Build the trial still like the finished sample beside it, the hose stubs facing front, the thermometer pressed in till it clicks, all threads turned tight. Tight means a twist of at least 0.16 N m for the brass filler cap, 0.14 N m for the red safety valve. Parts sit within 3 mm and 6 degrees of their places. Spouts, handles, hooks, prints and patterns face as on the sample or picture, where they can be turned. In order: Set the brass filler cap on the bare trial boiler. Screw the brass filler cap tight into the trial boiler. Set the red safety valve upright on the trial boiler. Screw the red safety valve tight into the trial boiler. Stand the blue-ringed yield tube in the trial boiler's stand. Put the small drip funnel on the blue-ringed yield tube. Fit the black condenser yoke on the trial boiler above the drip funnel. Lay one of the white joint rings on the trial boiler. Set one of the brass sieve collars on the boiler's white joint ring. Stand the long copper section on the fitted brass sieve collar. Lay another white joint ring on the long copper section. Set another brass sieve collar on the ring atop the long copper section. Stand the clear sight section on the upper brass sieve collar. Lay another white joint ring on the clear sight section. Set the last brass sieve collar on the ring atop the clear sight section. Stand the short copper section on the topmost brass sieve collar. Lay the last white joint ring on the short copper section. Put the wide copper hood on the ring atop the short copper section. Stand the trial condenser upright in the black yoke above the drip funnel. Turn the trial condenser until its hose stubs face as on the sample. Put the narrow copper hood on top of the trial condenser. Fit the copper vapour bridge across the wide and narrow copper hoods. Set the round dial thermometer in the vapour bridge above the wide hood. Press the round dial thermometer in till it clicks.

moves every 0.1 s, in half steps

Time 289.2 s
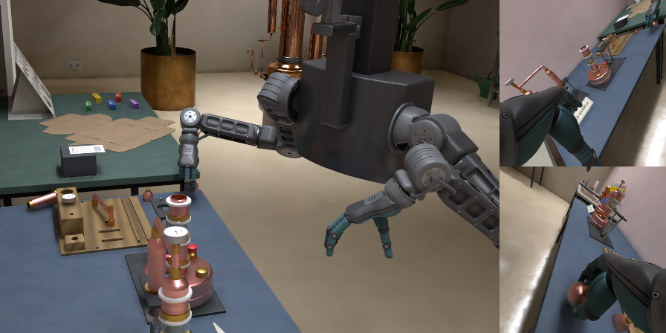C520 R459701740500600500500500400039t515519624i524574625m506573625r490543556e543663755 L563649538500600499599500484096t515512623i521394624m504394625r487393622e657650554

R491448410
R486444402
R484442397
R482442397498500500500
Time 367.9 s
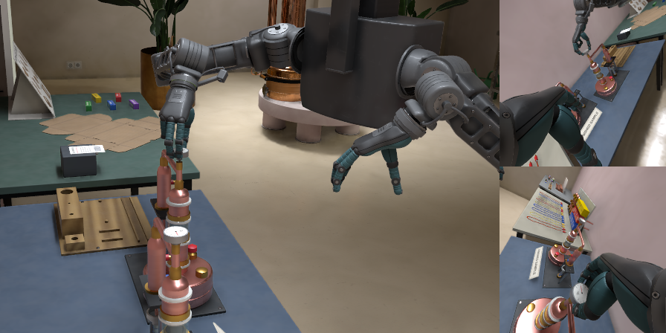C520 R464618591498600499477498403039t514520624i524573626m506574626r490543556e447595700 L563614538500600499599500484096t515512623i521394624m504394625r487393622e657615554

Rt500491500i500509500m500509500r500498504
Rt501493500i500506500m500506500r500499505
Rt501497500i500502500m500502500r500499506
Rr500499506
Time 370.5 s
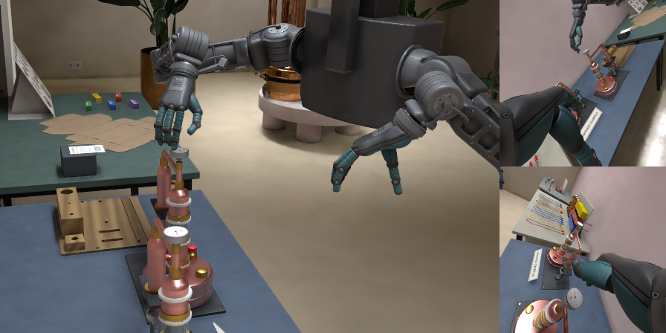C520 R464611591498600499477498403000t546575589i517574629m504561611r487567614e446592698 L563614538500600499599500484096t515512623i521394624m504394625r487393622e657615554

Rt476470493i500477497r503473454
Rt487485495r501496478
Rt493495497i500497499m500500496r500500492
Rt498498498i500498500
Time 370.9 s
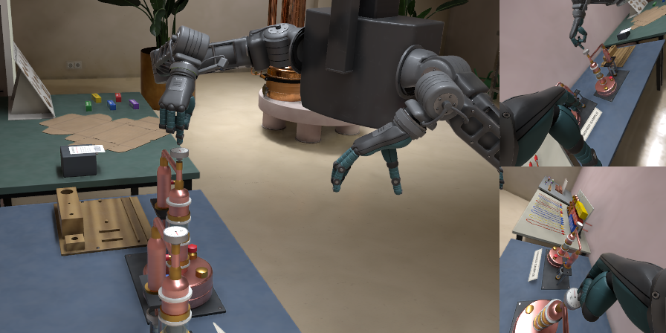C520 R464611591498600499477498403000t523546582i517551625m506544575r490540567e446592698 L563614538500600499599500484096t515512623i521394624m504394625r487393622e657615554

R498506502490500496500t498498499i500497499
R496512504482500491500
R496520508482500491500i500499500
R496520506486500493500
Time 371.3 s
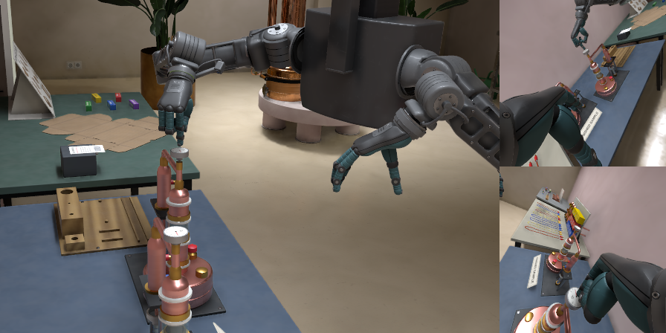C520 R464614591502599490477490403000t521544581i517547624m506544574r490540566e447594705 L563614538500600499599500484096t515512623i521394624m504394625r487393622e657615554

R498518502
R500516502496500498500
R502518502
R502522504
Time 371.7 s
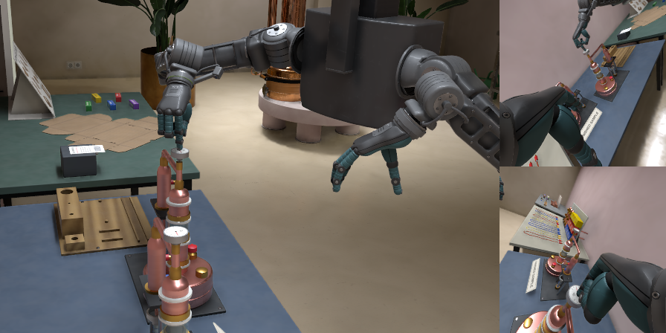C520 R464616591504599484477486404000t521544581i517547624m506544574r490540566e448596708 L563614537500600499599500484096t515512623i521394624m504394625r487393622e657615554

R502528506e500498510
R502532508e500498510
R502536508e502506506
R504538508
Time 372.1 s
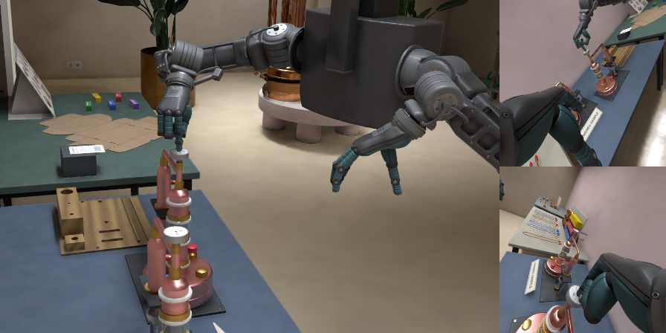C520 R464616591504598483477484404000t521544581i517547624m506544574r490540566e448595709 L563614537500600499599500484096t515512623i521394624m504394625r487393622e657615554

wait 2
Ri500503501
hold
R504528506
R504518506
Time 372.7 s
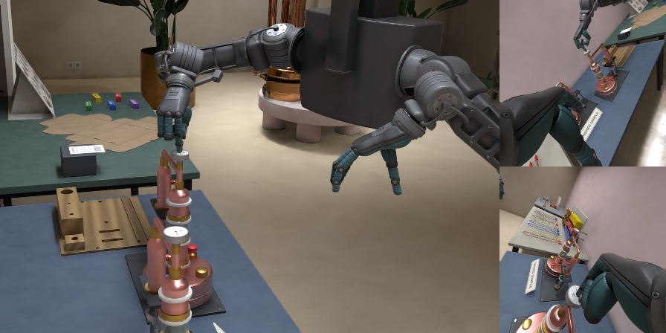C520 R464617591504598483477484404000t521544581i518546624m506544574r490540566e448595710 L563614537500600499599500484096t515512623i521394624m504394625r487393622e657615554

R504506504
R502490500i499502501
R500474498500500500500
R498460508496500502500
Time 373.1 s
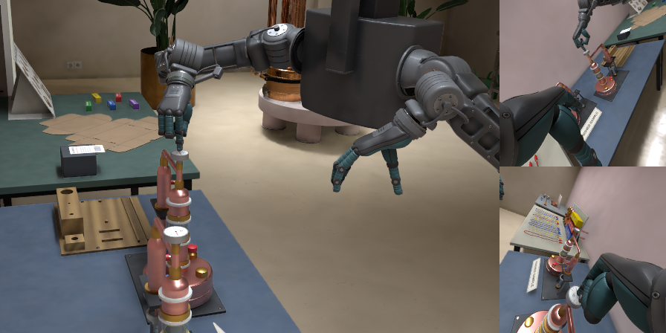C520 R464615592504599485477486404000t521544581i517549625m506544574r490540566e448595708 L563614538500600499599500484096t515512623i521394624m504394625r487393622e657615553

R499456528
R500452556i500501500
R499446576i500501500
R499446584i500501500
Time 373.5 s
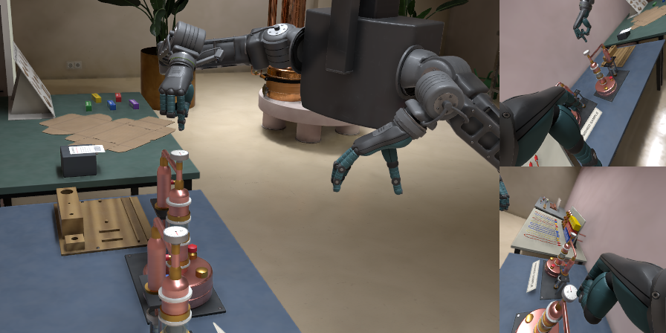C520 R464605601503598483477484404000t521544581i518546624m506544574r490540566e449589718 L563614538500600499599500484096t515512623i521394624m504394625r487393622e657615553

R501454578
R502466558i500502501
R501478536i500502501
R501490516
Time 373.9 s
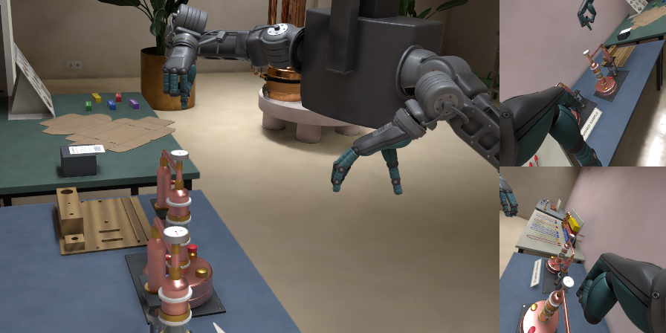C520 R464597614503599483477484404000t521544581i518547624m506544574r490540566e452582730 L563614538500600500599500484096t515512623i521394624m504394625r487393622e657615553

L500500500
hold
hold
Rt500500502i499503501m500500501
Rt499498517i498517504m500500512r500499505
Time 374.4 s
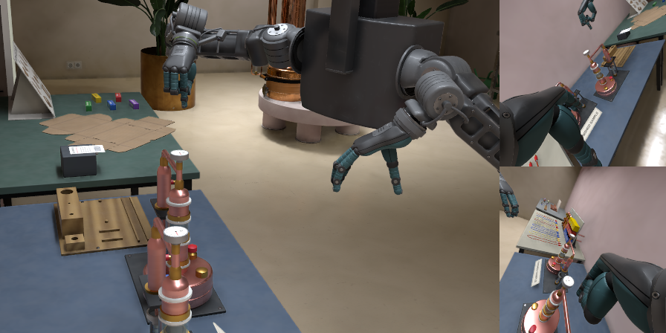C520 R464597615503599483477485404000t521544581i517548625m506544574r490540566e453582731 L563614538500600499599500484096t515512623i521394624m504394625r487393622e657615553

Rt497481538i500535504m499513535r500501525
Rt495458540i502546500m498536546r498527550
Rt495449524i504541496m499557536r497554548
Ri504526495m500543515r497562526
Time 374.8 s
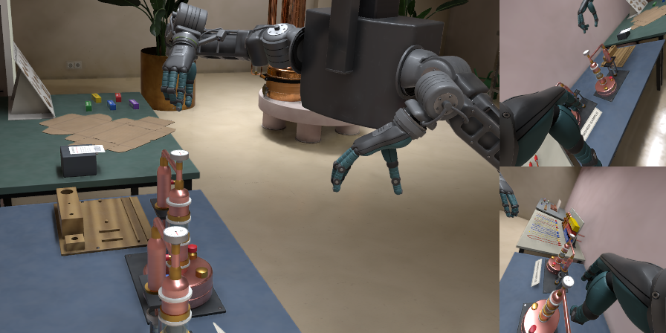C520 R464597615503599483477485404065t516506626i518594627m504578623r488564617e452582731 L563614538500600499599500484096t515512623i521394624m504394625r487393622e657615553

Rt499481497m500526501r500536505
Rt500493498m500512499r501516498
Rr501507499
hold
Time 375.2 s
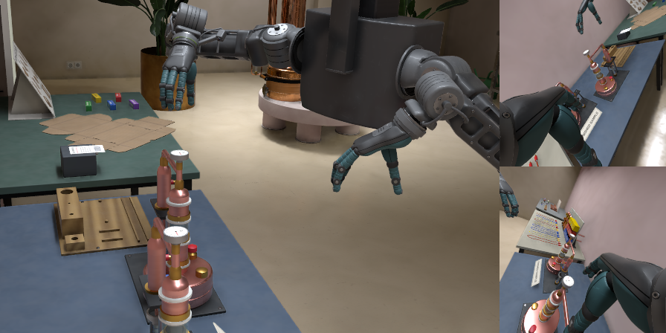C520 R464597615503599483477485404096t515488623i521604625m504606625r488604622e452582731 L563614538500600499599500484096t515512623i521394624m504394625r487393622e657615553

Rr500503500
hold
hold
hold
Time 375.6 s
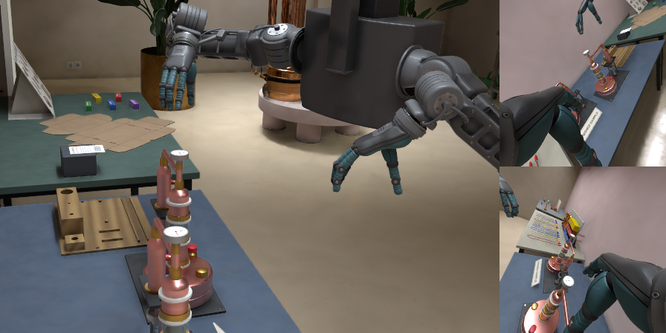C520 R464597615503599483477485404096t515487623i521604625m504606625r488607622e452582731 L563614538500600499599500484096t515512623i521394624m504394625r487393622e657615553

hold
hold
hold
hold
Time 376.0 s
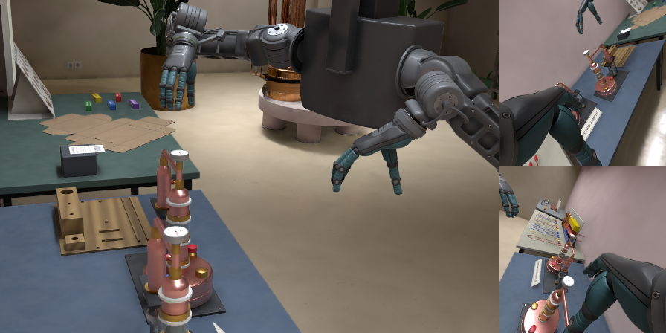C520 R464597615503599483477485404096t515487623i521604625m504606625r488607622e452582731 L563614538500600499599500484096t515512623i521394624m504394625r487393622e657615553

done
